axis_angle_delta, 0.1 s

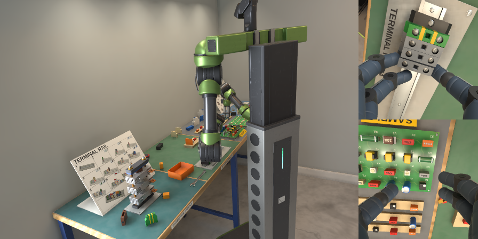R 515 -221 159, -1 0 -100, -64 77 1, 52, tips 0 -35 146, 12 34 147, -12 34 147. L 273 138 53, -1 0 -100, 73 68 -1, 29, tips 0 23 144, 12 -31 146, -12 -15 145. Base. Camera -990 962 779, 85 -43 -31, -48 -87 -10

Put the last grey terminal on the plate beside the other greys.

right position: 0.0 0.0 0.0; rotation: -0.79 0.61 -0.09 0.1; gripper: 5.2; thumb: 0.0 0.0 0.0; index: 0.0 0.0 0.0; middle: 0.0 0.0 0.0
left position: -0.2 0.3 -1.3; rotation: 0.73 0.67 0.12 0.3; gripper: 1.4; thumb: 0.0 -1.1 -0.3; index: 0.0 1.6 -0.2; middle: 0.0 0.0 -0.1
base: 0.0 0.0 0.0
